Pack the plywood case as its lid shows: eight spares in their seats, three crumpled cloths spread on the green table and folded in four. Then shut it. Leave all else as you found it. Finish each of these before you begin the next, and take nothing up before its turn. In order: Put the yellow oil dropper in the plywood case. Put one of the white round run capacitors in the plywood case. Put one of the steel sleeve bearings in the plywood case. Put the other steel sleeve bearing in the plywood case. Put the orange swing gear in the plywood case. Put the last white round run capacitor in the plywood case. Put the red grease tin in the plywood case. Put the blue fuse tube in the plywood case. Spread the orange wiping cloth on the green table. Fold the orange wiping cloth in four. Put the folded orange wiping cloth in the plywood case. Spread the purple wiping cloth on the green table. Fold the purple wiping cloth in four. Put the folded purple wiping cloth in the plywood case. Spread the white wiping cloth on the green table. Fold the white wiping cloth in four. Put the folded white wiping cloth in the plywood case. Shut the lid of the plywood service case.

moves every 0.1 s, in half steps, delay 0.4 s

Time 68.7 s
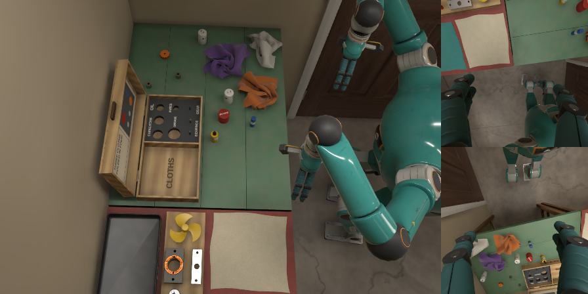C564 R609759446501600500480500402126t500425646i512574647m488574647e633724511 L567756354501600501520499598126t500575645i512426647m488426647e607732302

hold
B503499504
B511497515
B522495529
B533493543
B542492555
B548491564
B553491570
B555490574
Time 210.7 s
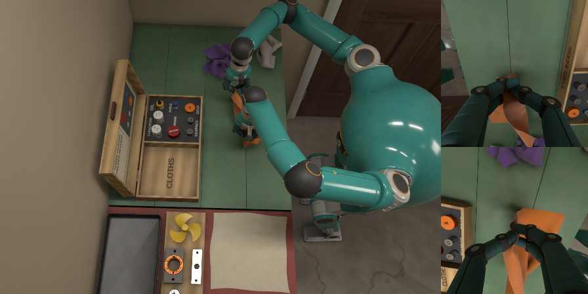C564 R528810456500600500597500523000t500495641i512506644m488505644e570770515 L534805406499600500400499509000t500502642i512500643m488493645e562733339

R504448476500510500500e493460478 L494454474500496500500e509494477
R504448476500508500500e496460478 L493454475e503502475
R502448477500508500500e499456477 L492456473500498500500e505500479
R501448478500508500500e500452476 L491454474500498500500
R503448478500508500500e502456477 L491454474500496500500
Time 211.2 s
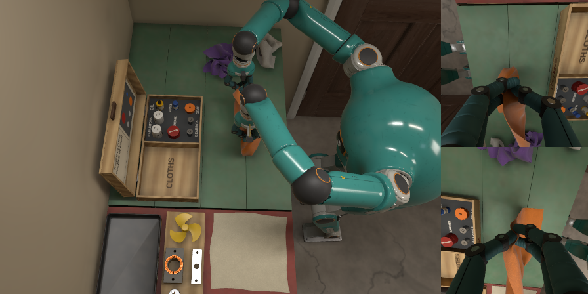C564 R529796451500600500599500515000t500495641i512506644m488505644e569758510 L532792399500600500400500506000t500502642i512500643m488493645e565729333

R503448478500510500500e502460477 L492454473
R503448478500510500500e503460475 L494456474498498499500
R504448476500508500500e504458473 L494454474500498500500
R503450478500508500500e504464473 L493454475500498500500
R503450478500508500500e500474473 L493456475500496500500
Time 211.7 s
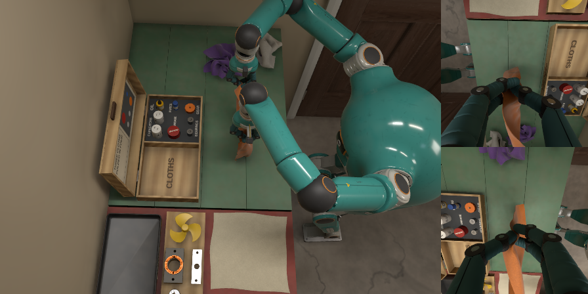C564 R530782445500600500600500507000t500495641i512506645m488505644e569746504 L530780392500600500400500504000t500502642i512500643m488493645e568728328

R503460482500508500500e499480477 L493464478
R502470487 L496474485
R502486494500502500500 L497488493
hold
L500500500
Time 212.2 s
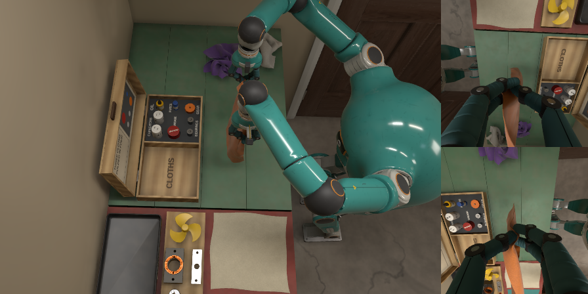C564 R531769439500600500600500499000t500495641i512506645m488505644e569738497 L529768385500600500400500502000t500502642i512500643m488493645e571725326

hold
hold
hold
hold
hold
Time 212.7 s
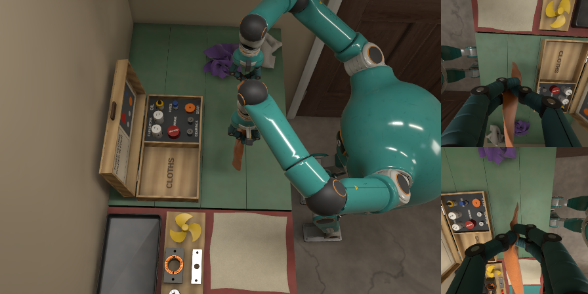C564 R531767438500600500600500498000t500495641i512506645m488505644e569737496 L528767385500600500400500502000t500502642i512500643m488493645e571724326

hold
hold
hold
hold
hold
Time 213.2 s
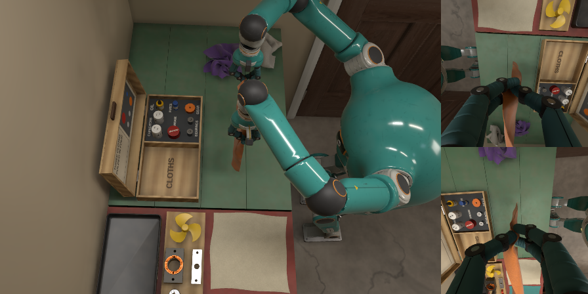C564 R531767438500600500600500498000t500495641i512506645m488505644e569737496 L528767385500600500400500502000t500502642i512500643m488493645e571724326

hold
hold
hold
hold
hold
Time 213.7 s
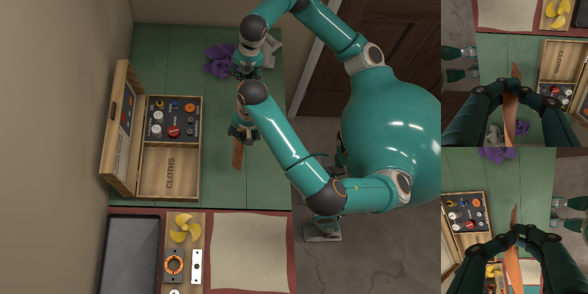C564 R531767438500600500600500498000t500495641i512506645m488505644e569737496 L528767385500600500400500502000t500502642i512500643m488493645e571724326

hold
hold
hold
hold
hold
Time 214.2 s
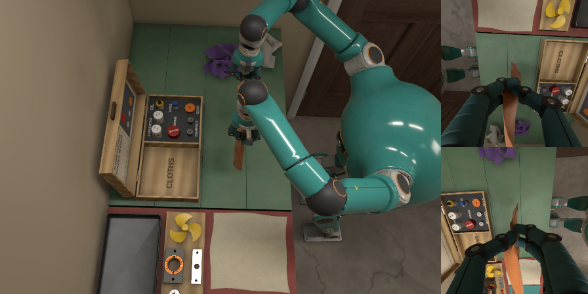C564 R531767438500600500600500498000t500495641i512506645m488505644e569737496 L528767385500600500400500502000t500502642i512500643m488493645e571724326

hold
hold
hold
hold
hold
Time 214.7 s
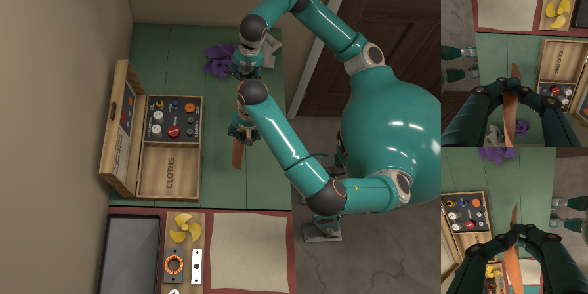C564 R531767438500600500600500498000t500495641i512506645m488505644e569737496 L528767385500600500400500502000t500502642i512500643m488493645e571724326

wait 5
R492504501 L493500500
R484508501 L484500498
R476512503e499496492 L476502500
R472512502e501490491 L471502499
R469512503e498494489 L470502498
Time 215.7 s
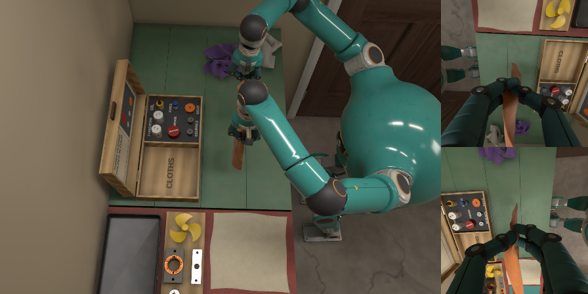C564 R531767438500600500600500498000t500495641i512506645m488505644e569737496 L528767385500600500400500502000t500502642i512500643m488493645e571724326

R469514503 L470500498
R470516504 L470502498
R472514502 L471500499
R469514503 L471500499
R469514503 L471502499
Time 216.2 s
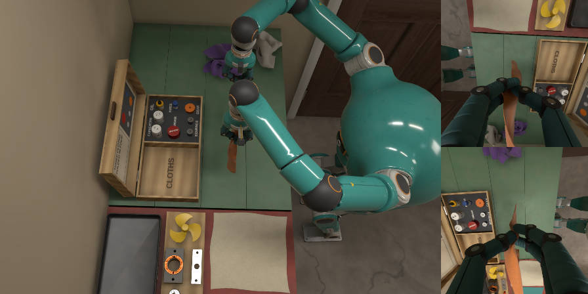C564 R524770438500600500600500498000t500495641i512506645m488505644e568737493 L521767384500600500400500502000t500502642i512500643m488493645e568726330

R470514504 L470502498
R470514504 L470502498
R470514504 L470502498
R470516504 L471500496
R470514504 L471500496
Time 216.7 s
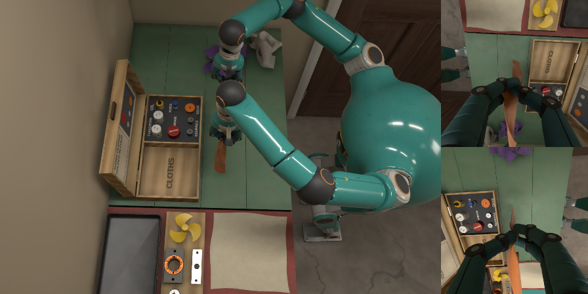C564 R516774439500600500600500498000t500495641i512506645m488505644e565739490 L513767384500600500400500502000t500502642i512500643m488493645e566728335

R470514504 L470500498
R469516505 L470502498
R469516505 L471502496
R477512506 L476500496m500523487
R484510506 L483500496
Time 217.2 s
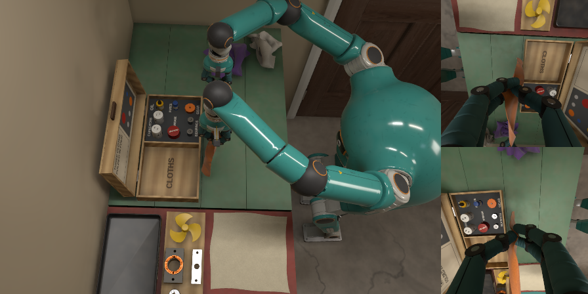C564 R508777439500600500600500499000t500495641i512506645m488505644e562742485 L505768384500600500400500502000t500502642i512500643m488493645e563731343

R491506506 L492500494
L496498495
R499502504
hold
hold
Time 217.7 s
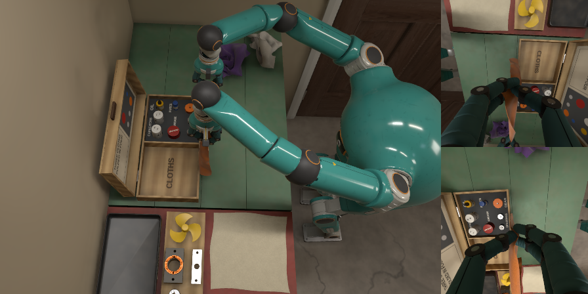C564 R502780439500600499600500499000t500495641i512506645m488505644e560744481 L499768384500600500400500502000t500502642i512500643m488493645e561734349

hold
hold
R501504506 L501500496
R504510505 L503508495
R508520506e505500518 L507516493
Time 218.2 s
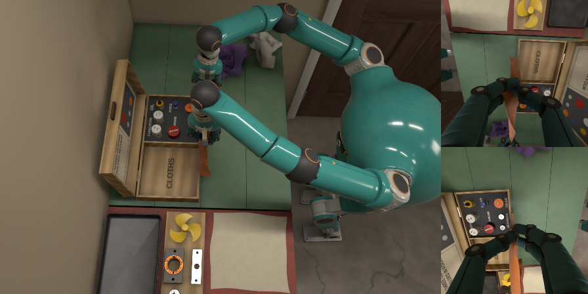C564 R502780439499600500600501499000t500495641i512506645m488505644e560744481 L499768384500600500400500502000t500502642i512500643m488493645e561734349

R513530506 L511524491
R519536508 L516530492
R521538508 L520532492
R523536509 L523532492
R526536508 L526530491
